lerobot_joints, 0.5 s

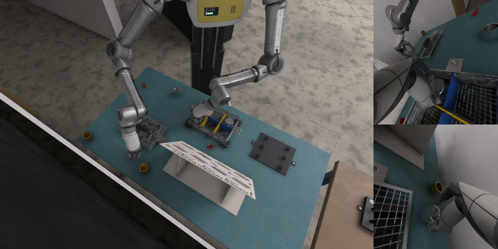R joints 12 50 -32 85 26 -38 10, 618 -507 879, 10 -30 -95, 95 32 0, 27, tips 13 18 134, 16 76 136, 7 47 80, -11 44 71. L joints 31 11 -64 94 39 -59 -12, 456 -144 883, -1 1 -100, -11 99 1, 23, tips 14 -24 134, 16 -78 135, 7 -48 68, -11 -47 60. Torso joints 923. Base. Camera 1017 -243 1843, -49 3 -87, 11 99 -3
{"right_j1.pos": 11.8, "right_j2.pos": 50.5, "right_j3.pos": -31.6, "right_j4.pos": 84.9, "right_j5.pos": 26.5, "right_j6.pos": -37.6, "right_j7.pos": 9.5, "right_grip.pos": 26, "right_thumb_x.pos": 13.3, "right_thumb_y.pos": 18.2, "right_thumb_z.pos": 134.2, "right_index_x.pos": 16.4, "right_index_y.pos": 76.5, "right_index_z.pos": 135.7, "right_middle_x.pos": 7.1, "right_middle_y.pos": 46.9, "right_middle_z.pos": 79.8, "right_ring_x.pos": -10.9, "right_ring_y.pos": 43.6, "right_ring_z.pos": 71.5, "left_j1.pos": 31.2, "left_j2.pos": 10.6, "left_j3.pos": -64.5, "left_j4.pos": 94.4, "left_j5.pos": 39.4, "left_j6.pos": -59.4, "left_j7.pos": -11.5, "left_grip.pos": 22, "left_thumb_x.pos": 14.3, "left_thumb_y.pos": -24.4, "left_thumb_z.pos": 133.9, "left_index_x.pos": 15.6, "left_index_y.pos": -78.4, "left_index_z.pos": 135.3, "left_middle_x.pos": 7.0, "left_middle_y.pos": -48.4, "left_middle_z.pos": 67.9, "left_ring_x.pos": -10.8, "left_ring_y.pos": -46.8, "left_ring_z.pos": 60.3, "t1.pos": 923.1, "forward.pos": 0.0, "left.pos": 0.0, "turn_left.pos": 0.0}

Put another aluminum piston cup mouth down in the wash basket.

{"right_j1.pos": 11.4, "right_j2.pos": 52.7, "right_j3.pos": -30.7, "right_j4.pos": 89.0, "right_j5.pos": 28.1, "right_j6.pos": -40.5, "right_j7.pos": 10.7, "right_grip.pos": 10, "right_thumb_x.pos": 16.6, "right_thumb_y.pos": 56.3, "right_thumb_z.pos": 122.8, "right_index_x.pos": 22.1, "right_index_y.pos": 40.1, "right_index_z.pos": 121.4, "right_middle_x.pos": 7.1, "right_middle_y.pos": 47.0, "right_middle_z.pos": 72.8, "right_ring_x.pos": -10.9, "right_ring_y.pos": 43.6, "right_ring_z.pos": 66.1, "left_j1.pos": 31.0, "left_j2.pos": 10.6, "left_j3.pos": -64.5, "left_j4.pos": 94.6, "left_j5.pos": 38.8, "left_j6.pos": -59.8, "left_j7.pos": -10.8, "left_grip.pos": 10, "left_thumb_x.pos": 14.3, "left_thumb_y.pos": -23.3, "left_thumb_z.pos": 133.8, "left_index_x.pos": 15.7, "left_index_y.pos": -79.4, "left_index_z.pos": 135.3, "left_middle_x.pos": 7.1, "left_middle_y.pos": -48.4, "left_middle_z.pos": 67.9, "left_ring_x.pos": -10.8, "left_ring_y.pos": -46.9, "left_ring_z.pos": 60.4, "t1.pos": 923.1, "forward.pos": 0.1, "left.pos": 0.0, "turn_left.pos": 0.0}
